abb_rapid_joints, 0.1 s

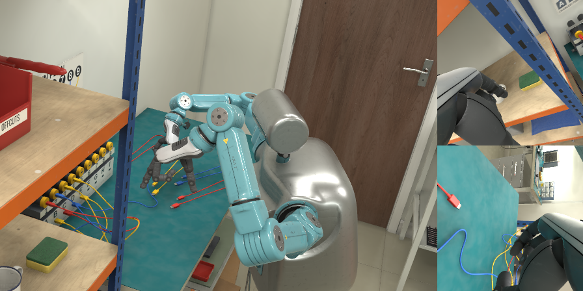R joints 118 90 -98 113 131 -59 -106, 484 -327 930, 60 18 -78, -29 96 -1, 16, tips 17 25 107, 17 69 108, 6 44 74. L joints 139 52 -62 95 90 -115 43, 475 299 1210, 0 0 -100, -100 0 0, 72, tips 15 12 123, 16 -105 124, 6 -44 74. Torso joints 168. Base. Camera 565 1471 1938, -14 -88 -46, -99 9 14
T_ROB_R: MoveAbsJ [118.2,90.0,-97.6,113.3,130.8,-59.2,-106.5], vmax, fine, tool0;
T_ROB_R: g_MoveTo 15.9;
T_ROB_R: Set_thumb [17.1,25.4,106.7];
T_ROB_R: Set_index [17.4,68.7,108.0];
T_ROB_R: Set_middle [6.1,43.8,73.9];
T_ROB_L: MoveAbsJ [138.7,52.5,-62.4,95.4,90.2,-114.7,42.5], vmax, fine, tool0;
T_ROB_L: g_MoveTo 71.9;
T_ROB_L: Set_thumb [15.2,12.3,123.0];
T_ROB_L: Set_index [15.5,-105.4,123.8];
T_ROB_L: Set_middle [6.1,-43.8,74.3];
Set_torso [168.0];
Set_base [0.0,0.0,0.0];

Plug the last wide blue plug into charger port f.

T_ROB_R: MoveAbsJ [116.0,95.9,-98.5,109.7,137.9,-69.1,-124.4], vmax, fine, tool0;
T_ROB_R: g_MoveTo 16.0;
T_ROB_R: Set_thumb [17.0,25.2,106.7];
T_ROB_R: Set_index [16.5,68.6,107.9];
T_ROB_R: Set_middle [5.7,43.2,73.4];
T_ROB_L: g_MoveTo 72.0;
T_ROB_L: Set_thumb [15.2,12.0,123.1];
T_ROB_L: Set_index [15.9,-105.7,124.2];
T_ROB_L: Set_middle [6.1,-43.8,74.2];
Set_base [0.1,0.1,0.0];
